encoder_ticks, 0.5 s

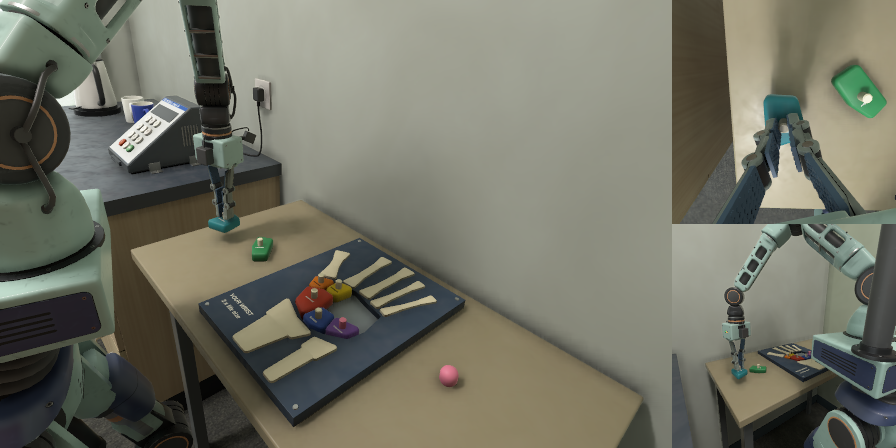R joints -32 44 23 108 -29 34 44, 332 363 81, 1 0 -100, 51 -86 0, 12. Torso joints 402. Base. Camera 152 -527 516, 43 77 -47, 89 -46 5
1681,2545,2308,3279,1713,2431,2547,12,402,0,0,2048

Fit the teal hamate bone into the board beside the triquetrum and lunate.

1841,2453,2329,3378,1742,2421,2419,7,402,0,0,2048
